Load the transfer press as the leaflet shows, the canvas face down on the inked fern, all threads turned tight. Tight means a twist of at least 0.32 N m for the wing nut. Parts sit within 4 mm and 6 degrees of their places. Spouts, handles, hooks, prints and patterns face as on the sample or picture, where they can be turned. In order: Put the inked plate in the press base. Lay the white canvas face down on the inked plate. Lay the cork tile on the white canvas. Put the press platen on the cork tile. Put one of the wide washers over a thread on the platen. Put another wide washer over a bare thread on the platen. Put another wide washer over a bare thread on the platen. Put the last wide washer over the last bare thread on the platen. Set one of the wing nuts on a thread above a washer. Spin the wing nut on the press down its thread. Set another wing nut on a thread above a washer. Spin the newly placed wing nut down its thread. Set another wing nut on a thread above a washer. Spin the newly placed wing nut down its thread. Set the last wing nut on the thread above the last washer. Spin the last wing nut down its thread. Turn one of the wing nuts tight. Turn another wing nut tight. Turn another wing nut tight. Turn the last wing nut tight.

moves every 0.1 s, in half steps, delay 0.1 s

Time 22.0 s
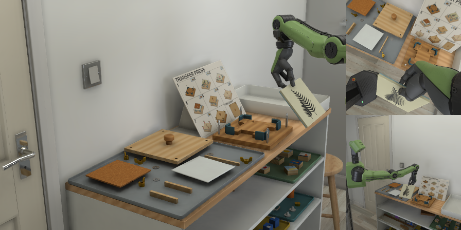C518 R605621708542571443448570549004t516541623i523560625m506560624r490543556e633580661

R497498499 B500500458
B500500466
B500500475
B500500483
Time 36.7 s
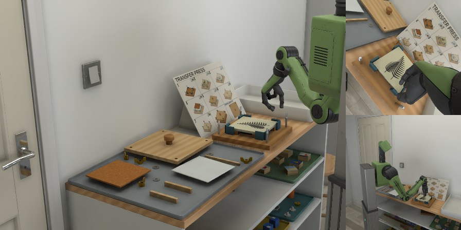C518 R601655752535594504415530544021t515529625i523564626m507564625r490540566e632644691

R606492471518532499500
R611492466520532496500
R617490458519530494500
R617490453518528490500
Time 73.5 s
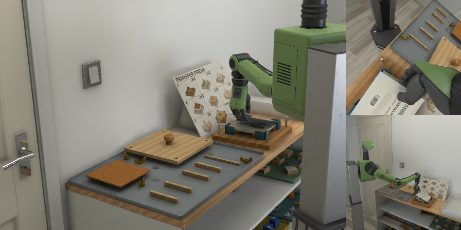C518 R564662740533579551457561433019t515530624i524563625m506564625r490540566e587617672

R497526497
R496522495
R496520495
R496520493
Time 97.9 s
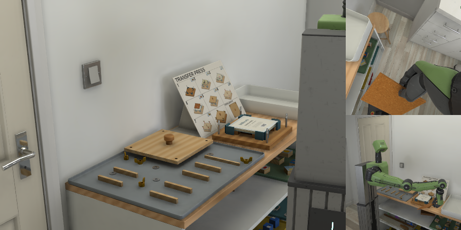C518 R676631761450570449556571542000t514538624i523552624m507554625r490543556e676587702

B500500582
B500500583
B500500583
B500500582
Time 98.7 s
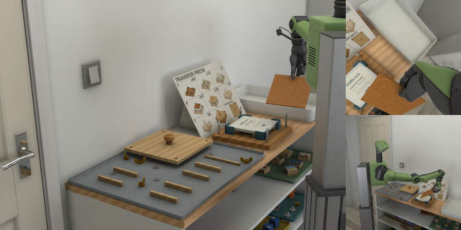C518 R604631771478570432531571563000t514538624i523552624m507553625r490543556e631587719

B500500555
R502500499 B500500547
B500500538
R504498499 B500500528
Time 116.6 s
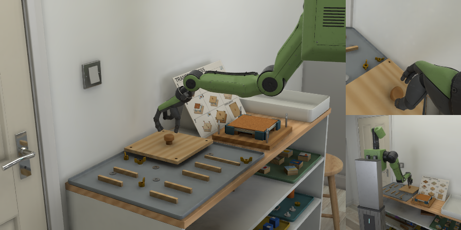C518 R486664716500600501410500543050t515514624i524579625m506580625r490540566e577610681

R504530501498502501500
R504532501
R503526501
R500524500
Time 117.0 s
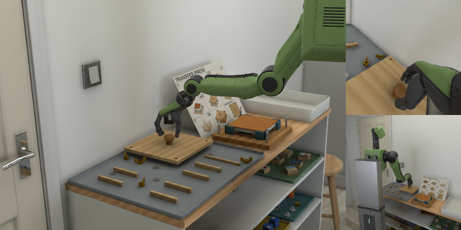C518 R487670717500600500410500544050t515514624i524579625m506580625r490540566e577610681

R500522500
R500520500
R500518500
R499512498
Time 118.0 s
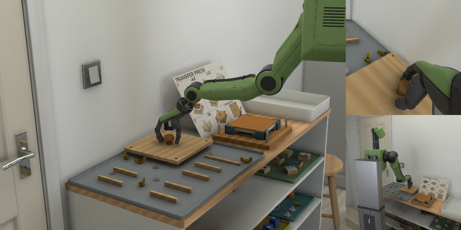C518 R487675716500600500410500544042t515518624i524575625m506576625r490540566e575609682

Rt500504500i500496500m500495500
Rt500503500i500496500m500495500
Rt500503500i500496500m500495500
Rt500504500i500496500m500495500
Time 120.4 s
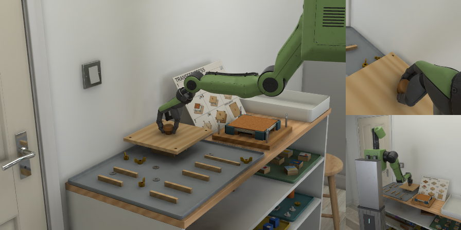C518 R487664717500600500411500545024t515527624i524567625m506565625r490542556e578610681

R502488499
hold
hold
hold
hold
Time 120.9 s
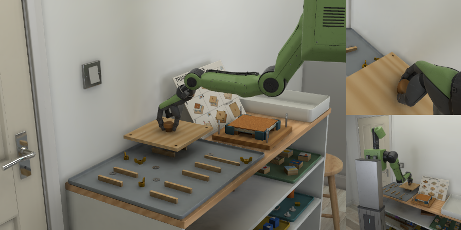C518 R487663717500600500411500545024t515527624i524567625m506565625r490542556e578610681

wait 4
R505494490501500502500
R511488480501498502500
R516484472501496502500
R522480470499498504500
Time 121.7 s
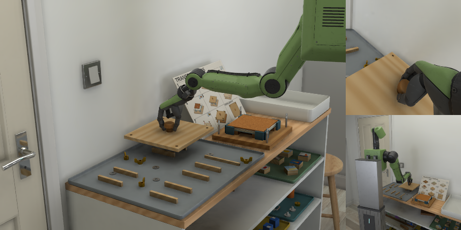C518 R488661714499600500410499544024t515527624i524567625m506565625r490542556e581612679

R534482467
R546480465497502503500
R558476465494506502500
R570474470492512502500
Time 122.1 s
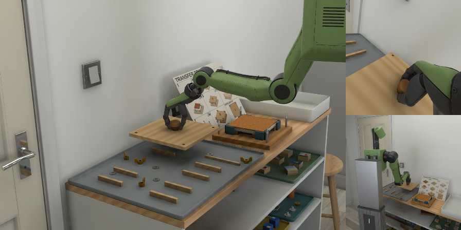C518 R496658707497600498410498544024t515527624i524567625m506565625r490542556e591617674

R588476485492520500500
R600478507491526499500
R605478535497530497500
R606480559501534496500
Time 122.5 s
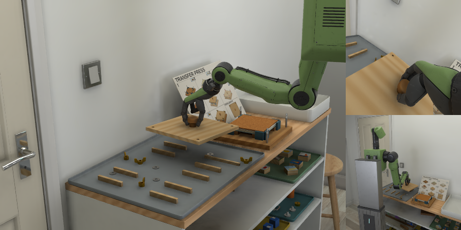C518 R515653706495600493418500558024t515527624i524567625m506565625r490542556e609620676

R604482572502538493500
R603484577504540492500
R603484577503546495500
R602488573503550495500
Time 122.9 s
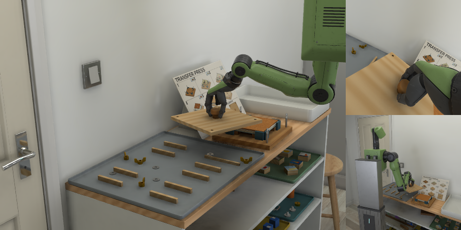C518 R537650721498600496438502578024t515527624i524567625m506565625r490542556e627616690

R593492570501552496500
R581498567501554497500
R568502565502556499500
R559504561502556499500
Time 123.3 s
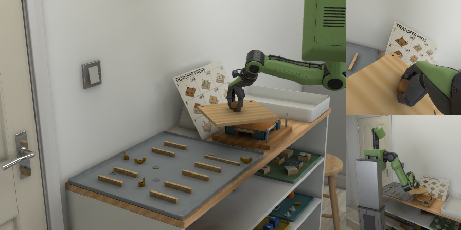C518 R556649735498600497472502596024t515527624i524567625m506565625r490542556e638608702

R553506557502554499500
R549508552504552501500
R541510546504548501500
R533512540502542499500
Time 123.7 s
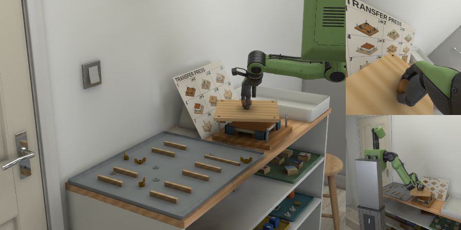C518 R567651747497600500511500599024t515527624i524567625m506565625r490542556e639604708

R522514531502536499500
R516514524500530500500
R510512518500522500500
R505510511497516499500
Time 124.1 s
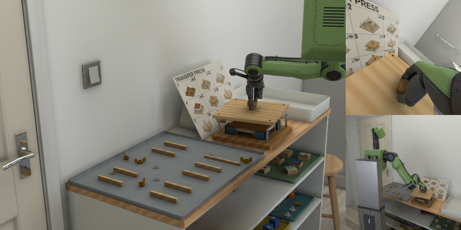C518 R571655754497600501537500593024t515527624i524567625m506565625r490542556e635605709

R502506506
R500500500500504500500
hold
R499496498
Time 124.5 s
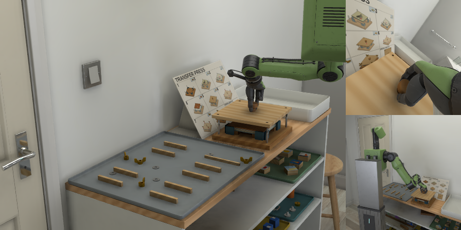C518 R572656754498600501541501591024t515527624i524567625m506565625r490542556e634605708

hold
hold
hold
hold
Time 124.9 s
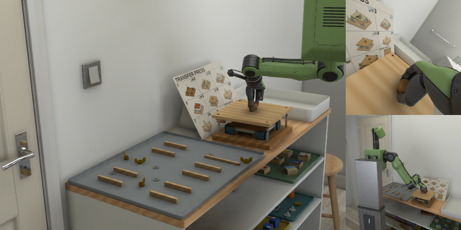C518 R572656754498600501541501591024t515527624i524567625m506565625r490542556e634605708

hold
R503508501500498500500
R505516503
R504514501497500499500
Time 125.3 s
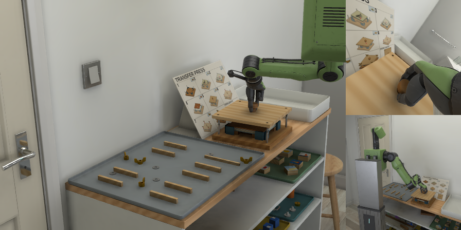C518 R572658755498600500540501592024t515527624i524567625m506565625r490542556e634605708

R500508500
hold
R499500496
R501500496501500502500
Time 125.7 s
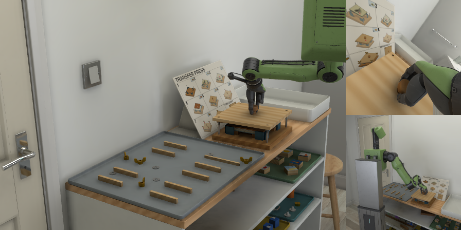C518 R572660755498600499540501591024t515527624i524567625m506565625r490542556e634606708

R501500497
hold
R500500500
hold
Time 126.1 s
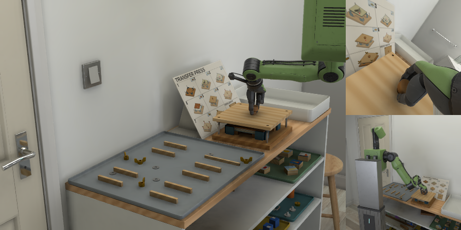C518 R572660755497600500540501591024t515527624i524567625m506565625r490542556e634606708

R498500501
hold
R497500499t501514497i499491498r500501500
R499504498
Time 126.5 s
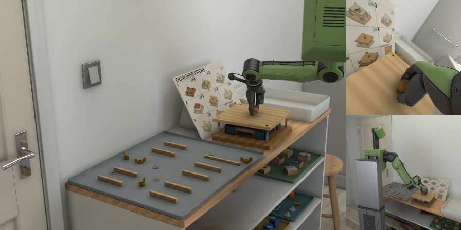C518 R572661755497600499540502591024t515527624i524567625m506565625r490543556e634606708

R499506498498500501500
hold
R499500498
hold
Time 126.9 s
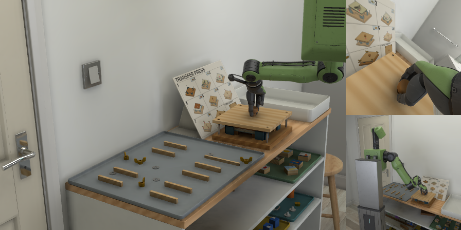C518 R572662755497600499541502591024t515526624i524566625m506565625r490543556e634606707

hold
hold
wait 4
R500506500
R500514500
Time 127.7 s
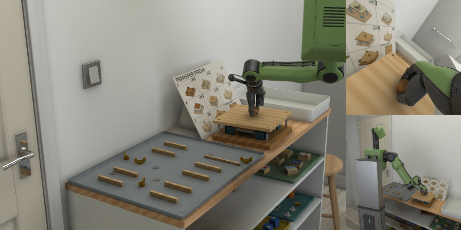C518 R572662755497600499541502591024t515526624i524566625m506565625r490543556e634606707

R500518500498498501500
R499516498498500501500
R499510498
hold
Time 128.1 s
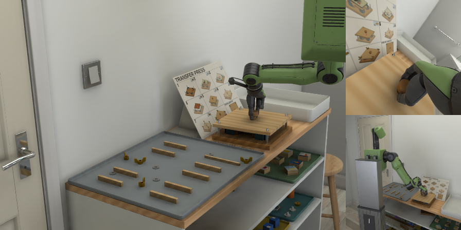C518 R572666755497600497541504591024t515526624i524566625m506565625r490543556e633607706

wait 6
R497502499t500508498i499496499m500497499
Rt499500500i500499500m500499500
Rt500498500i500502500m500502500
Rt500497500i500503500m500503500
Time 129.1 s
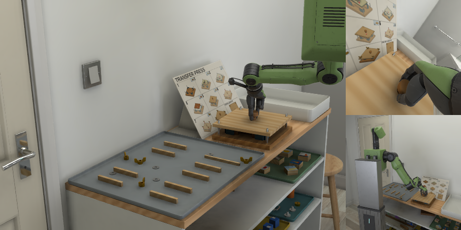C518 R572666755496600497541504591027t514525624i524567625m506566625r490543556e633607706

Rt500497500i500504500m500504500
Rt500493500i500507500m500509500r500499502
Ri500507500m500509500r500498506
Rt501495500i500505500r500497507
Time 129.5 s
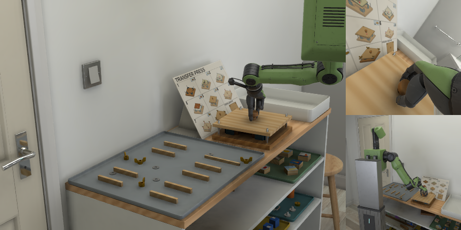C518 R572666755496600497540504591043t514518624i524575625m506576625r490541560e633607706

Rr500498506
Ri500501500r500499504
hold
Rr500500502
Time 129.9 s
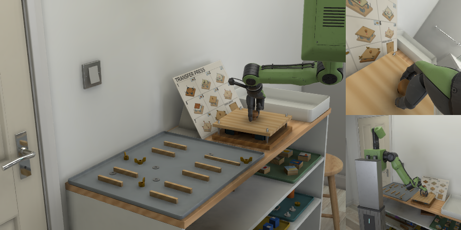C518 R572666755496600497540504591045t515516624i524577625m506577625r490540566e633607706

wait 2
R500490500
R498474501504500499500
R497458499506500498500
R497450499505500496500
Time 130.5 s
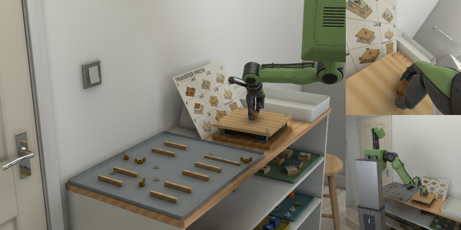C518 R572663755497600498540503591046t515516624i524577625m506577625r490540566e634606707

R499452496505500496500
R499460496
R499472498504500499500
hold
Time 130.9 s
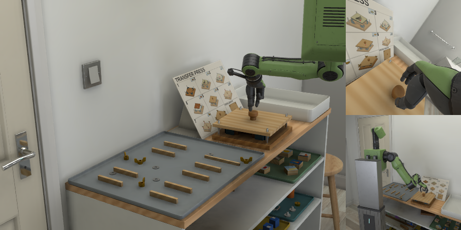C518 R572653755499600502540499591046t515516624i524577625m506577625r490540566e634604710

hold
R499500498
hold
hold
R500500500
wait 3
Ri500502500
Rt500494501i498508502m500490496
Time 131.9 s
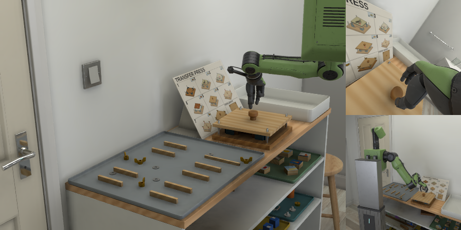C518 R572652755499600502540498591046t515516624i524577625m506577625r490540566e634604710

Rt499484501i495518501m499478483
Rt500477500i495523499m500470464
Rt500478498i494519497m501478460
Ri495511497m501490470
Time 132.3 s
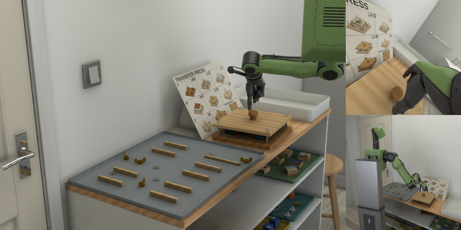C518 R572652755499600502540498591065t515493625i518602625m506545589r490540566e634604710

Rm501497488
Rm500500495
Rm500501497
hold
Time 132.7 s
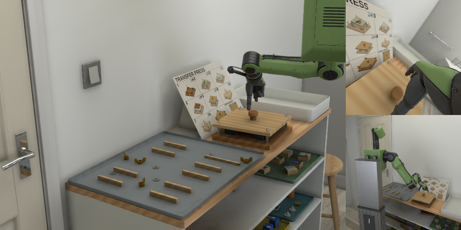C518 R572652755499600502540498591072t515488623i515606623m506544575r490540566e634604710

Rm500500499
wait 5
R491492492500488500500t500505501i500495501
R480486481498474501500t500514501i500484501
R463492469496458499500t500515499i500483497
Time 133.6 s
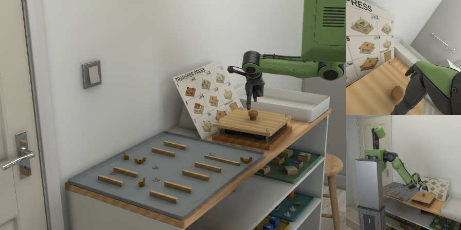C518 R570651753499600502532499595062t515494624i515598625m506544574r490540566e635604710

R448506455491444499500t500513495i500486491
R432522442489432499500t500511489i501487483
R422532432492426500500t501511485i501489487
R418540423494422502500t501511488i501490493
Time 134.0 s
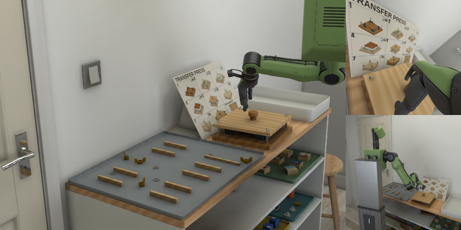C518 R557655742500600495486505599033t516512614i516577609m506544574r490540566e633609703

R416546417497422503500t502512493i501495499
R417552415499426504500t500506497i501496498m500500499r500500499
R418556412504430505500t500502499i500497500m500500501r500501500
R423558413506436506500t500501499m500500501r500501500
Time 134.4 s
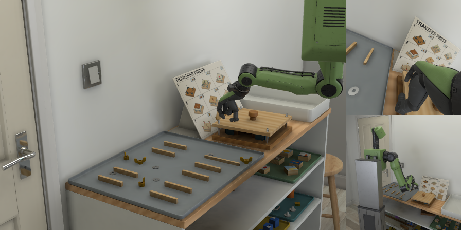C518 R538666722501600496432504573021t516522606i517571607m506544574r490541566e627617687

R428560416508442506500t500501500r500500501
R439560425508454504500t500502500i500499500
R451554436505466503500t500507498i501492497m500500498r500500498
R467544456503478501500t500501500i500499500m500500499r500500499
